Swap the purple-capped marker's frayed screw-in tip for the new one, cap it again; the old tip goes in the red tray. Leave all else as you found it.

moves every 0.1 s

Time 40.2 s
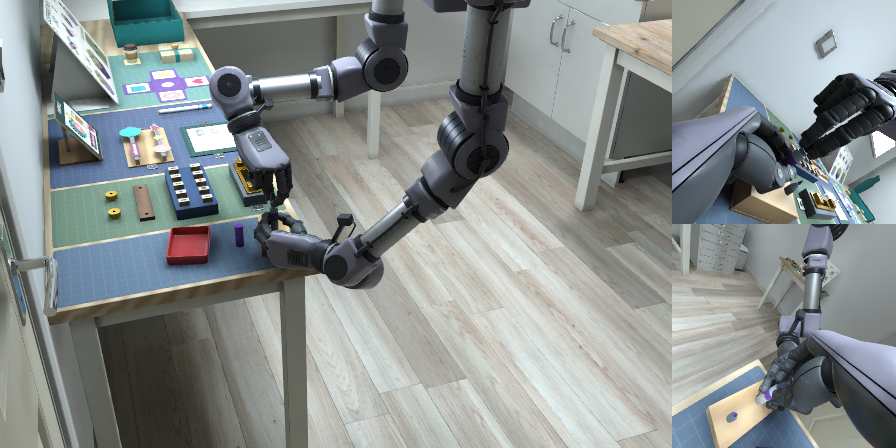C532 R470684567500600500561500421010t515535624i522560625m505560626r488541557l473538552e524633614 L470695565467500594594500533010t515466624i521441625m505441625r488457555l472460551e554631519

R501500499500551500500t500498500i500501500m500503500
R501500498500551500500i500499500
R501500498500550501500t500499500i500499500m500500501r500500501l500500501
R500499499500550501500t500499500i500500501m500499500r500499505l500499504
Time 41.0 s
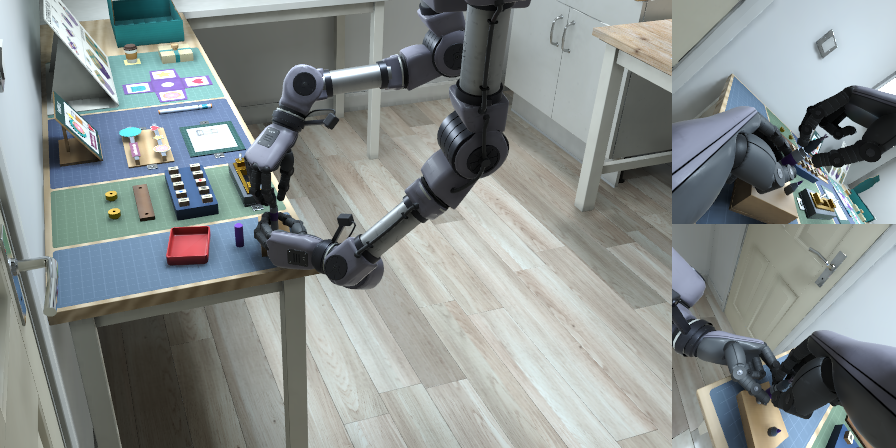C532 R470684566501600500429501430014t515533624i522561625m505562626r489540565l473537558e558626615 L470695565467500594594500533010t515466624i521441625m505441625r488457555l472460551e554631519

hold
hold
hold
R500500499500500501500t500501500i500499500m500498500r500500501
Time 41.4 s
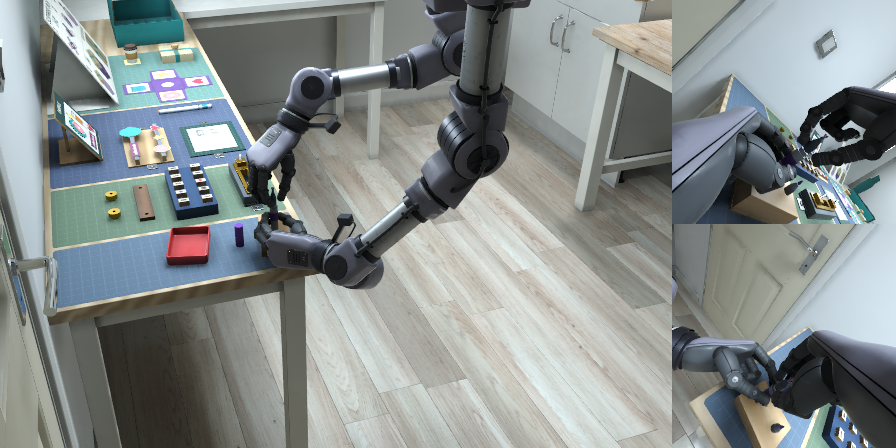C532 R470684566501600500422500437014t515533624i522561625m505562626r489540565l473537559e561625613 L470695565467500594594500533010t515466624i521441625m505441625r488457555l472460551e554631519

Rt500505500i500496500m500494500
R500500500500499501500
Rt500504500i500496500m500494499
R500500500500499500500t501500500i500499500m500498499
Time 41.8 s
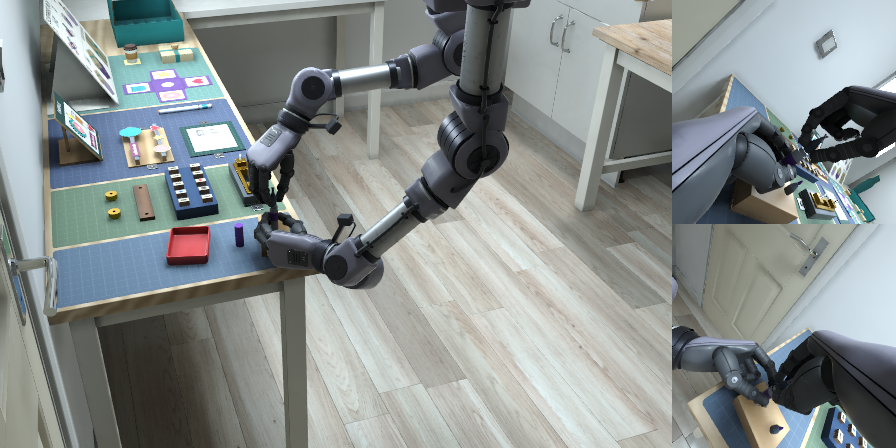C532 R470683566499600500423499437007t515536625i521558625m505557626r489540566l473537559e561625613 L470695565467500594594500533010t515466624i521441625m505441625r488457555l472460551e554631519

R501500500500496500500t501505498i500498499m500497498r500500499
R501500500500483500500t501511496i500496498m500495497r500500497l500500498
R500500501500468500500t501514495i499494498m500493497
R499499502500456500500r500500497l500500497
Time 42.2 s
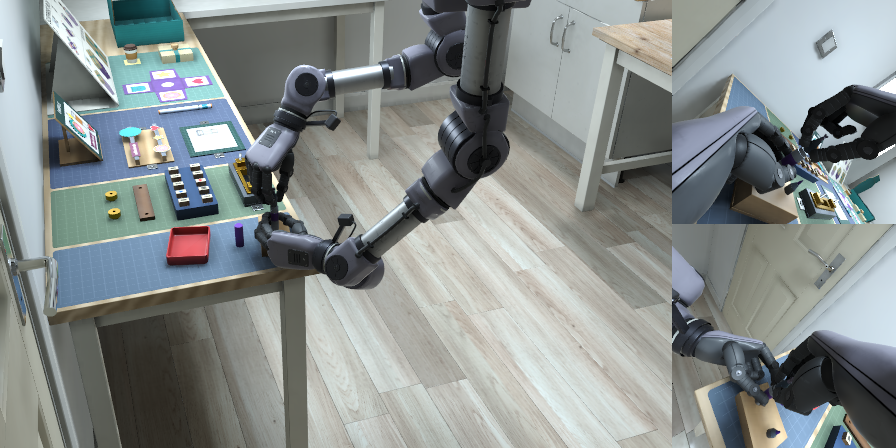C532 R470684566499600500440499420005t515538624i521558625m505557625r489540564l473537558e556627617 L470695565466500594594500534010t515466624i521441625m505441625r488457555l472460551e554631519

R499499502500450500500i499493498m500493497r500500497
R499499502500447499500r500500497l500500498
R499499502500446499500r500500497l500500498
R499499502500447499500r500501497l500500498
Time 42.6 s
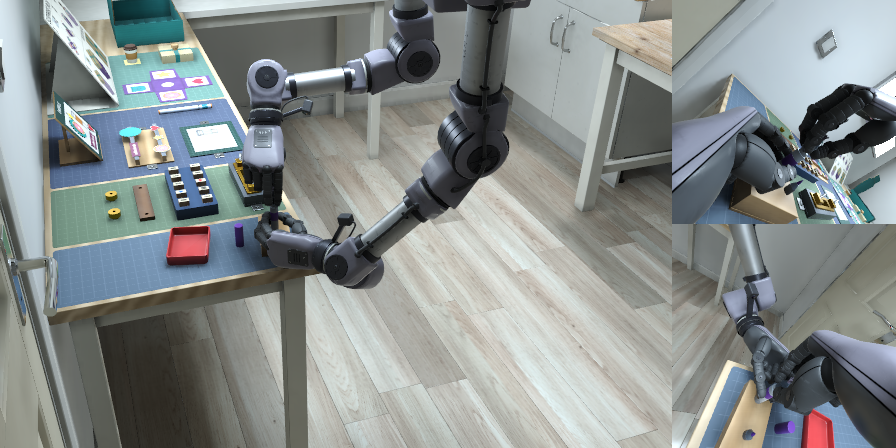C532 R470684566499600500512500401004t515538624i521558625m505557625r489540560l473537555e537632620 L470695565466500594594500534010t515466624i521441625m505441625r488457555l472460551e554631519

R500499501500447499500
R499499501500446499500r500501498l500501498
R499499501500450499500
R499499500501468499500r500501498l500501498
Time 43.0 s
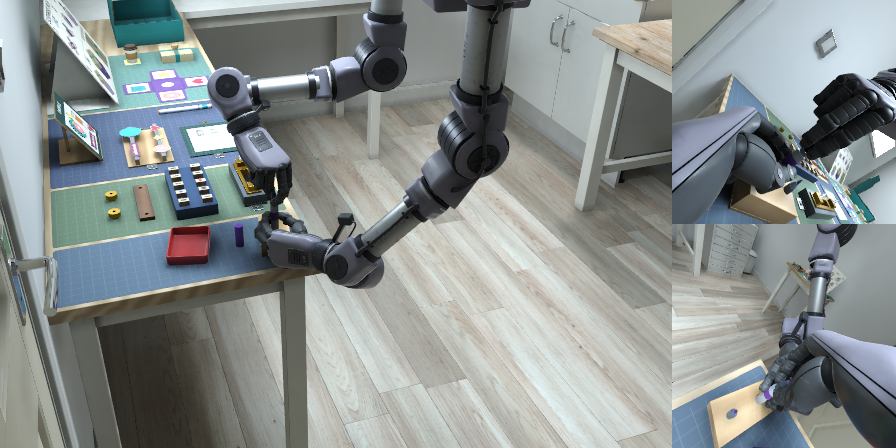C532 R469684567499600498578500437004t515538624i521557625m505557625r488541558l473538553e520633610 L470695565466500594594500534010t515466624i521441625m505441625r488457555l472460551e554631519

R500499500501489499500
hold
Rr500501499l500501499
Rt501509497i500496498m500495498
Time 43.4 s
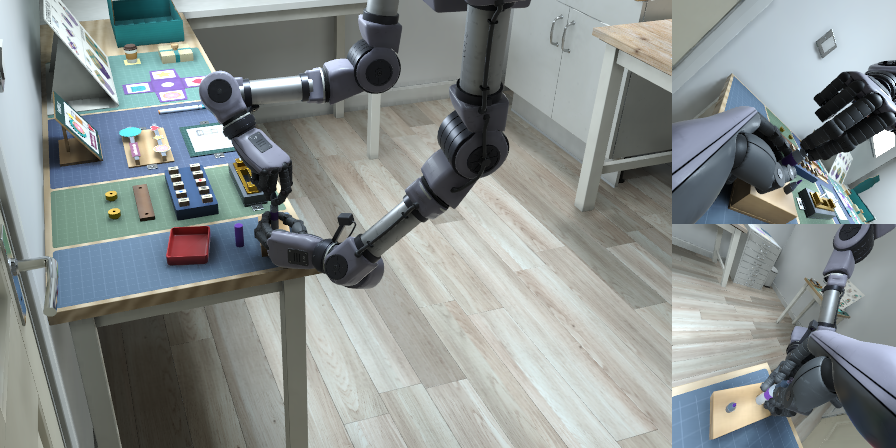C532 R469684567500600499584500445004t515538624i521557625m505557625r488542556l473539552e518632608 L470695565467500594594500533010t515466624i521441625m505441625r488457555l472460551e554631519

Rt500503499i500498499m500498499
R500499500500502500500t500499500i500501500m500501500r500499501l500499501
R500500500500505500500
R501500500500509500500i500501500m500501500
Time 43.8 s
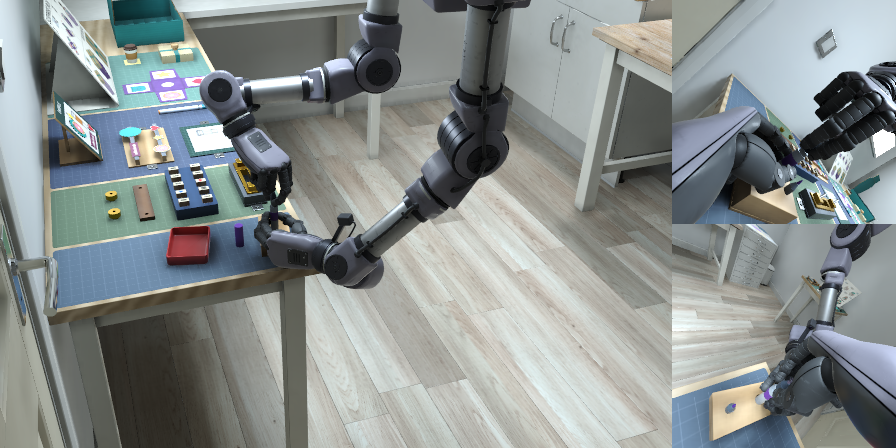C532 R469683567500600499582499443008t515536624i521559625m505558626r488542556l473539552e518632609 L470695565467500594594500533010t515466624i521441625m505441625r488457555l472460551e554631519

R502500500501525500500t500499500i500501500
R502500500501541500500t500497500i500503500m500502499
R502501500500549500500i500502500m500502499
R501500499500550500500t500499500
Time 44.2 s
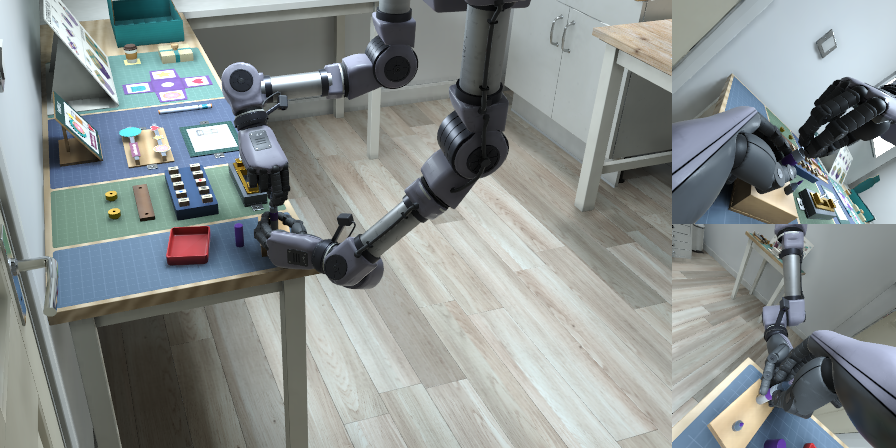C532 R470684567500600500545500411012t515534624i522561625m505561625r488542556l473538552e528633616 L470695565467500594594500533010t515466624i521441625m505441625r488457555l472460551e554631519

R501500498500551500500
R501500498500552501500
R501500499500551501500
R500499499499551501500m500499500
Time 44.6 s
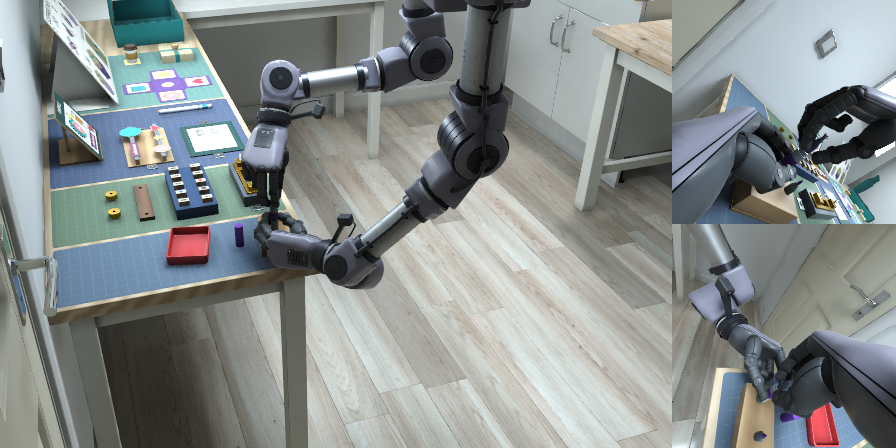C532 R470684566501600501465501406012t515534624i522561625m505561625r488542557l473538552e545630621 L470695565467500594594500533010t515466624i521441625m505441625r488457555l472460551e554631519

R499499498499551501500
R500499498500547501500
R500498499500530501500m500501500r500500501l500500501
Rt500499500r500499503l500500503
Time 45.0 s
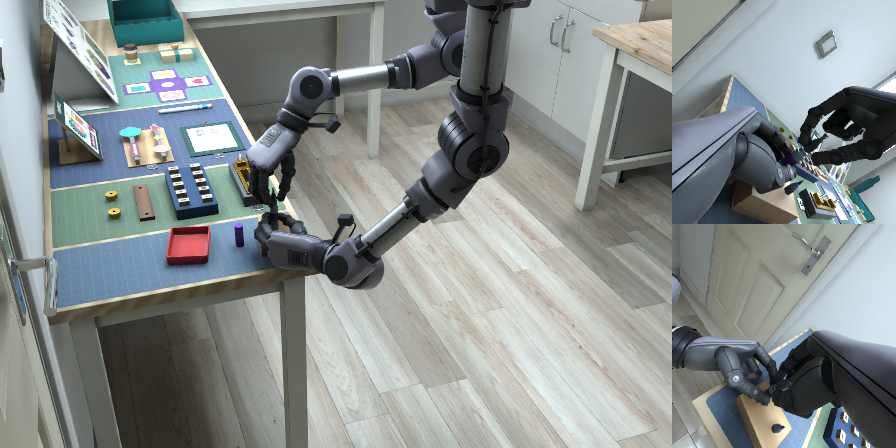C532 R470683566501600500422501437012t515534624i522561625m505561625r488542557l473538552e560626613 L470695565467500594594500533010t515466624i521441625m505441625r488457555l472460551e553631519

R498499501500503501500
R500500500500501501500r500499504l500499503
Rr500499505l500499503
Rt501499500i500501500r500499505l500499504
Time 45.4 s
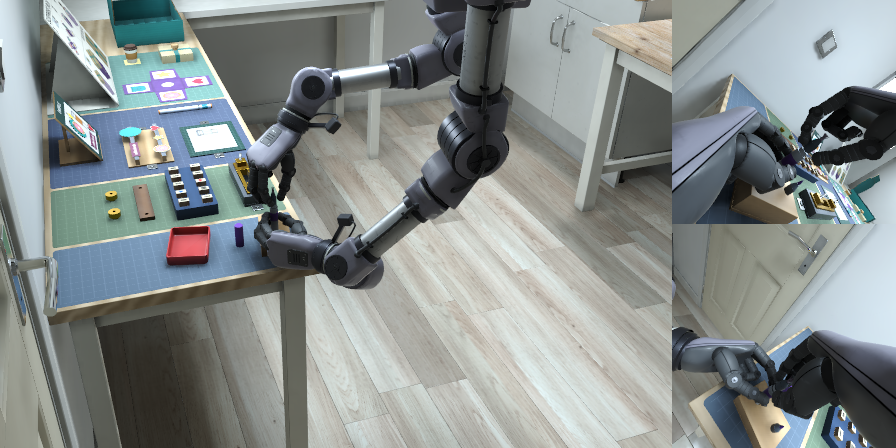C532 R470683566500600500422500438013t514533624i522561625m505562625r489540563l473537557e561625613 L470695565467500594594500533010t515466624i521441625m505441625r488457555l472460551e554631519

Rt501500500i500499500m500498500r500500504
Rt500504500i500496500m500495500l500500502
R500500499500499500500t500504500
Ri500496500m500495500r500500501
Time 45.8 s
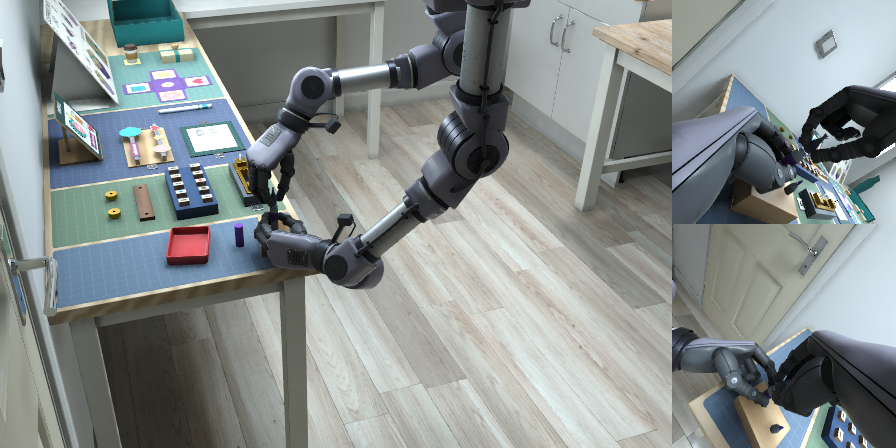C532 R470683565500600500422500437008t515535624i521558625m505558625r489540566l473537559e561625613 L470695565467500594594500533010t515466624i521441625m505441625r488457555l472460551e554631519

R500500500500499500500t500503500i500501500m500499500
Rt500504499i500498499m500498499
R501501500500496500500t501509497i500495498m500496497r500500497l500501498
R501501500500483500500t501513495i499492497m500493496l500500497
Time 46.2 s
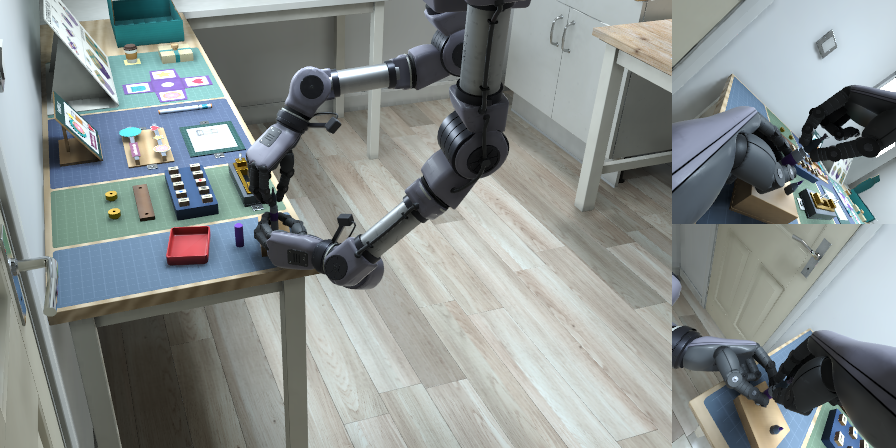C532 R470683565500600500426500433005t515537624i521558625m505557625r489540565l473538558e560625613 L470695565467500594594500533010t515466624i521441625m505441625r488457555l472460551e554631519

R500500501500468500500r500500497
R499500503500456500500r500500497l500500498
R500500502500450500500r500500497l500500498
R500499502500447500500r500500497l500500498
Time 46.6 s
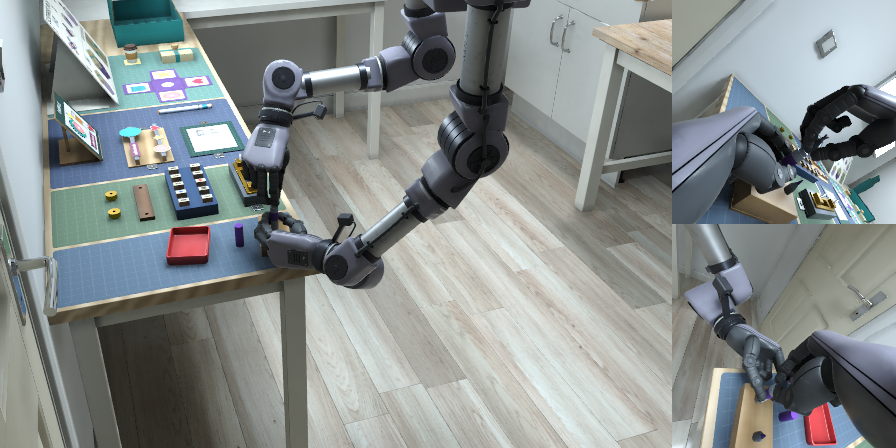C532 R470683566499600500481500402004t515538623i521557625m505556625r489540561l473538555e547630621 L470695565466500594594500534010t515466624i521441625m505441625r488457555l472460551e554631519

R499499502500447499500r500501497l500500498 L500501499
R499499502500445499500
R499499502500446499500r500501497l500501498
R499500501500447499500
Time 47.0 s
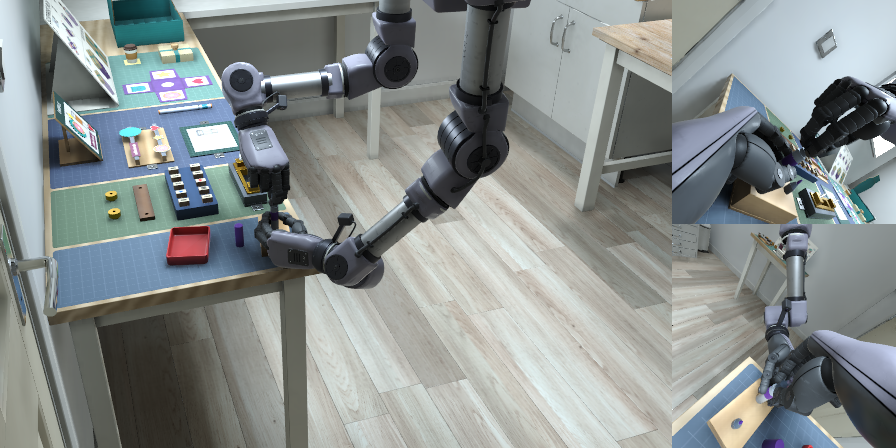C532 R470683567499600500557500418004t515538623i521557625m505557625r488541557l473538553e528633616 L470695565466500594594500534010t515466624i521441625m505441625r488457555l472460551e554631519

R499499501500449499500 Lt505471487i499514495
R499499500501469499500r500501499l500501499
R500499501501488499500
hold
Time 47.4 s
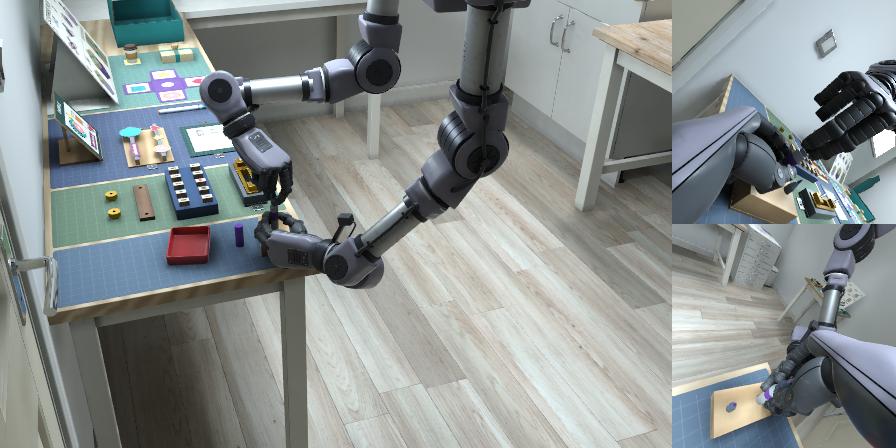C532 R469683567500600499584500445004t515538623i521557625m505557625r488542556l472539552e518632608 L470695565466500594594500534010t515466624i521441625m505441625r488457555l472460551e554631519

Rt502511496r500501500l500501499
Rt501508497i500495498m500495498
Rt500503499i500498499m500498499
R500500500500502500500t499500500i500501500m500501500r500499500l500499501
